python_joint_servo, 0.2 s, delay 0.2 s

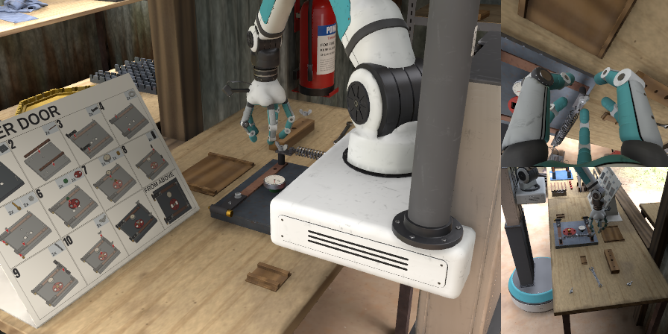R joints 39 40 98 0 42 79, 498 -351 116, 0 -1 -100, -46 -89 1, 61, tips 0 -39 146, 37 -12 147, 23 31 147, -22 31 146, -37 -12 146. Torso joints 788. Base. Camera -206 846 704, 48 -76 -44, -85 -52 -3
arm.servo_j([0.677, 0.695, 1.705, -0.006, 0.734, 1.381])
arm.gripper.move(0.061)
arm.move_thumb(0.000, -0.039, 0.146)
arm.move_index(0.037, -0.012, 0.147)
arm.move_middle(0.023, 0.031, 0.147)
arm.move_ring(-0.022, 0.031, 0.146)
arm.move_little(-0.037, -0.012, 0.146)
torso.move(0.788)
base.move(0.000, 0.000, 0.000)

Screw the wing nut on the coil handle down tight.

arm.servo_j([0.728, 0.655, 1.779, 0.000, 0.707, 1.210])
arm.gripper.move(0.038)
arm.move_thumb(0.000, -0.026, 0.145)
arm.move_index(0.022, -0.007, 0.144)
arm.move_middle(0.013, 0.018, 0.144)
arm.move_ring(-0.014, 0.019, 0.144)
arm.move_little(-0.023, -0.007, 0.144)
